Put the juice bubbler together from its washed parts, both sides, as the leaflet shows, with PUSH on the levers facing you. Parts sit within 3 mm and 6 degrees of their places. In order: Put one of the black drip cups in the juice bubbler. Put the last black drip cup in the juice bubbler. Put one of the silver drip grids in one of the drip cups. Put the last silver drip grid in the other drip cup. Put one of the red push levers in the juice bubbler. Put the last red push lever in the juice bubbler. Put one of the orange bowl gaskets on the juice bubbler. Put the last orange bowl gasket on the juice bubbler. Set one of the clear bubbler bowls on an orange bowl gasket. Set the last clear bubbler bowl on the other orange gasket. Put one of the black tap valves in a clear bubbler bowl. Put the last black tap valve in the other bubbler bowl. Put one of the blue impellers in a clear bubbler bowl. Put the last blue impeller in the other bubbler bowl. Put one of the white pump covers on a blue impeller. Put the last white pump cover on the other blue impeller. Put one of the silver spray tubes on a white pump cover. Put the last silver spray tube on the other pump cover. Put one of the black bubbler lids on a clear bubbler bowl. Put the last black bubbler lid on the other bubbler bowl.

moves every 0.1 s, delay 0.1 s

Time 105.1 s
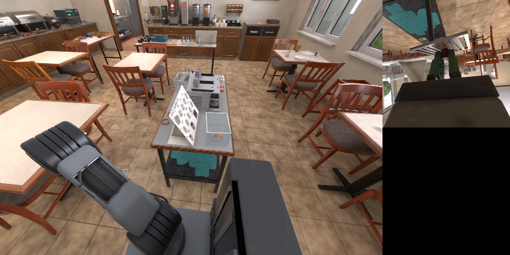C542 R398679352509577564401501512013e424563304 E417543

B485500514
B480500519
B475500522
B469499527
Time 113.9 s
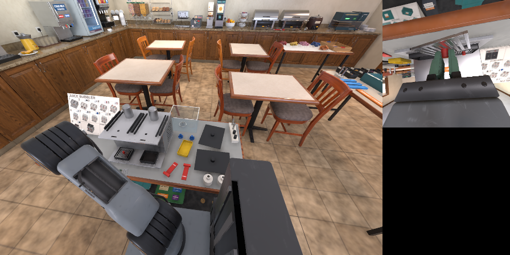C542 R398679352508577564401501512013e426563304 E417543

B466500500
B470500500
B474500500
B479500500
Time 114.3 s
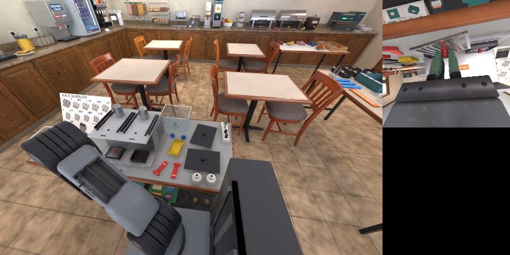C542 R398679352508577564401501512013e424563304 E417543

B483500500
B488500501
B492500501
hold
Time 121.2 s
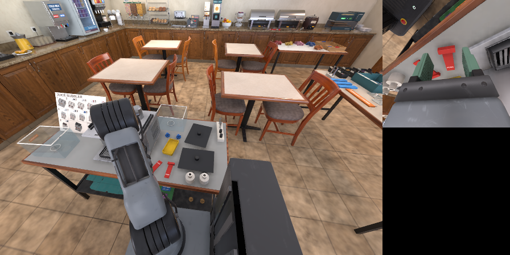C542 R435688358500600500417500555062e451561327 E417543

R501508500
hold
hold
R499500500
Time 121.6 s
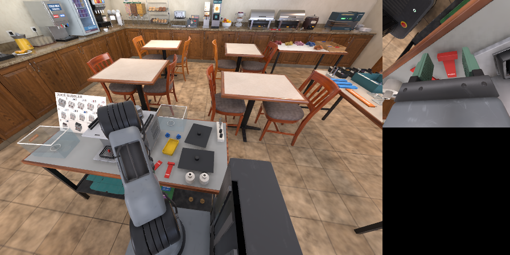C542 R435690358500600499417500555062e450562328 E417543

R499504500
R499510499
R500514499
R500513500501500500500
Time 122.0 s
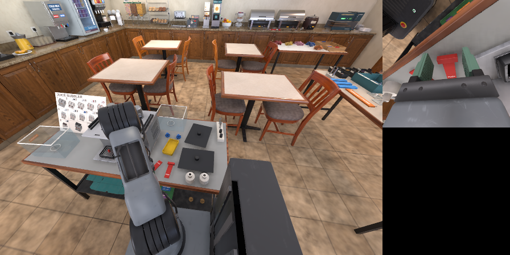C542 R435694358500600499416501555062e449565330 E417543

R500509500
hold
hold
R500500500500500500460
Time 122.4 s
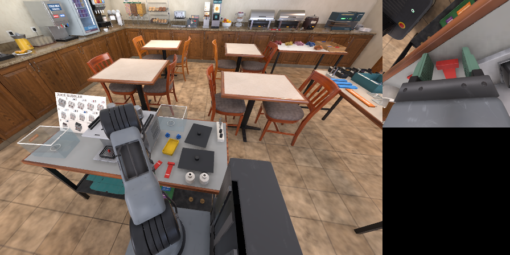C542 R435696358500600500416500555062e448567331 E417543

R500500500500500500460
R500500500500500500460
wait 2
R500500500500500500460
R500500500500500500490
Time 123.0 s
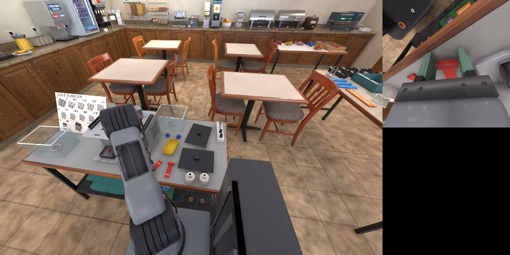C542 R435696358500600500416500555045e448567331 E417543

R500500500500500500490
R500498500500500500490
R500492500
R500487500
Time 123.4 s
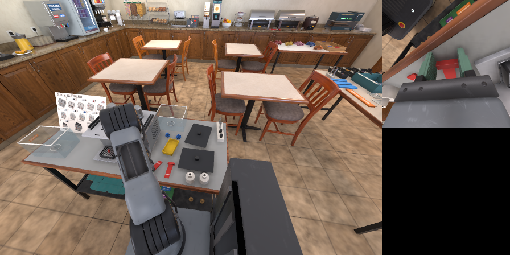C542 R435695358500600500416500555045e449565331 E417543

R500486500
R500488500
R500493500
hold
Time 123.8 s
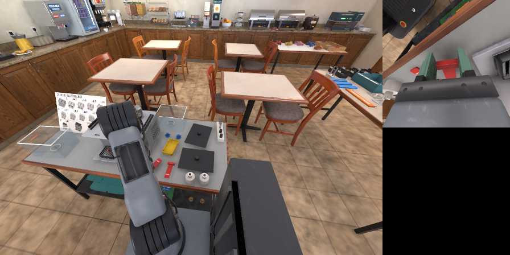C542 R435690358500600500416500555045e450562328 E417543

hold
R499485500498495501500
R499470499496489502500
R498461498492479504500
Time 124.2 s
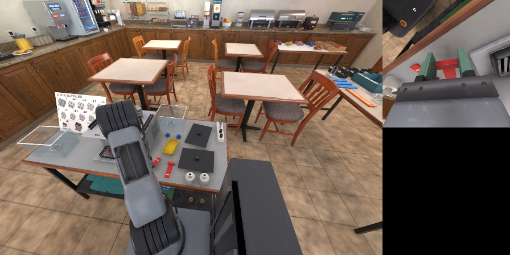C542 R435681358498600495411500545045e452558325 E417543

R496459497488468504500
R495460497485463503500
R496463496484461501500
R498466496484460499500
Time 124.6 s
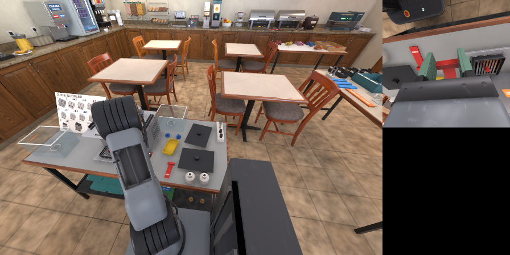C542 R433666356501597476400500498045e456553319 E417543

R499467497484461497500
R499468499484461494500
R499470501485460492500
R499473502487460490500
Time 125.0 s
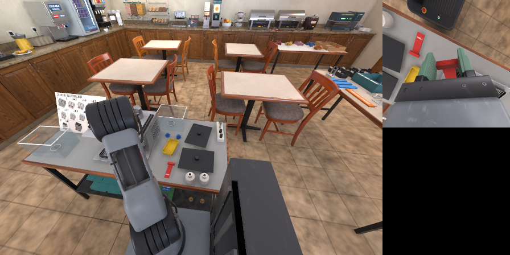C542 R433652356526589462418499443045e452553318 E417543

R499474504488461488500
R498475506490461485500
R496476509492461484500
R494476512494461483500
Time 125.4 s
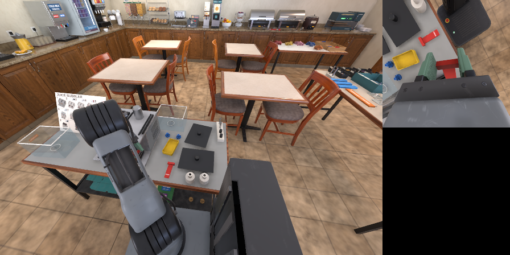C542 R432641358561575475463499407045e444555316 E417543

R493477514496461482500
R490478517499461482500
R488478518502461481500
R485479520505462482500
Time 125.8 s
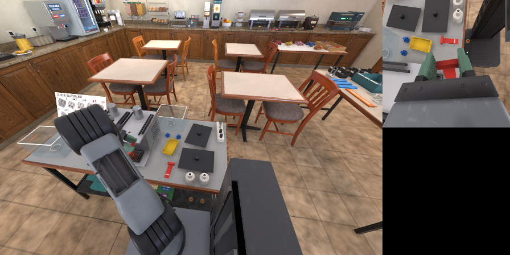C542 R427630366583551522526499404045e438555311 E417543

R482479521507462483500
R479479522510462484500
R477479522512462485500
R475480524513461487500
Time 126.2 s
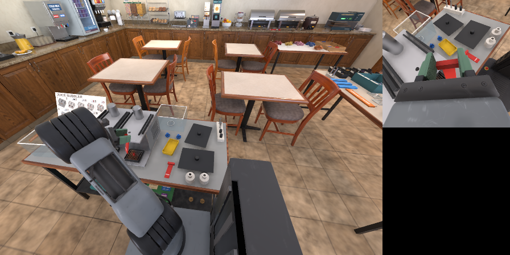C542 R418621376565526571574499432045e437553304 E417543

R474480525514462490500
R475483524514465492500
R478488521513469495500
R484498515510478497500
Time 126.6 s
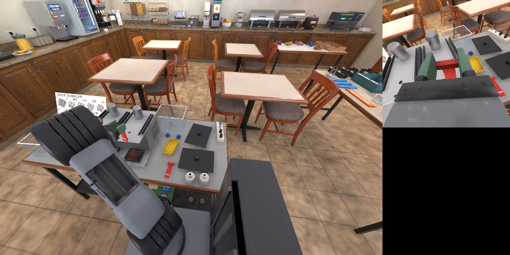C542 R408615386526504597597499474045e440550302 E417543

R490505509506486499500
R494506505503492500500
hold
hold
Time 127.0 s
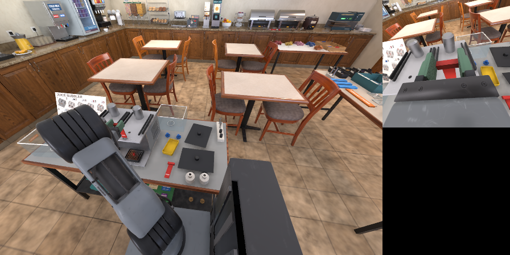C542 R406616388516500599599499484045e440551304 E417543

hold
R501502500
R501505500500501500500
R500512500
R499518500
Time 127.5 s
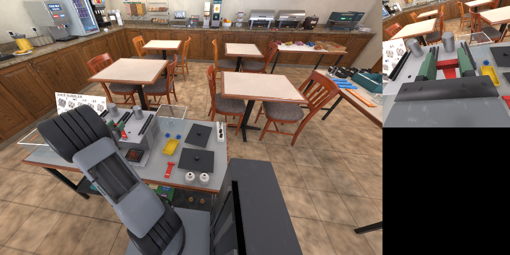C542 R406618388517500599599499483045e439552306 E417543

R500522500
R500523501
R500523501
R500523500
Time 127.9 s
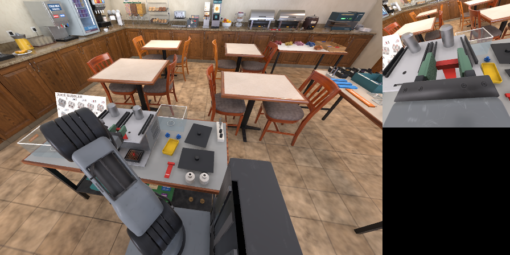C542 R406627388517500599599499483045e434558310 E417543

R500523500
R500523500
R500521500
R500518500
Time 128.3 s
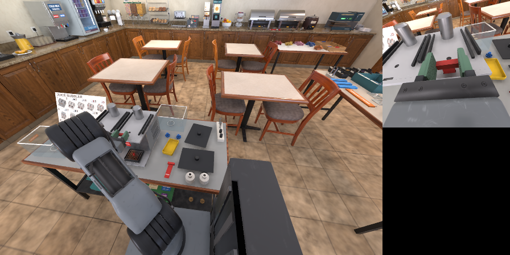C542 R406637388517500599599499483045e429564313 E417543

R500510500
R500503500
hold
hold
